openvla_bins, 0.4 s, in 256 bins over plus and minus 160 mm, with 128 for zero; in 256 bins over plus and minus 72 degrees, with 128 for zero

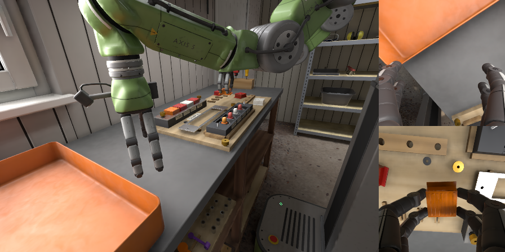R 196 -195 923, 5 91 40, -47 38 -80, 44, tips 19 -30 146, 18 30 146, -18 30 146, -18 -30 146. L -101 47 369, 6 91 40, -38 -35 85, 126, tips 18 74 147, 18 -74 147, -18 -74 147, -18 74 147. Base. Camera 1152, -6 -91 -40

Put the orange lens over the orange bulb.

113 151 60 128 131 129 58 128 128 128 128 128 128 128 128 128 128 128 128 128 128 128 128 128 128 255 128 128 128 128 128 128 128 128 128 128 128 128 128 128 128
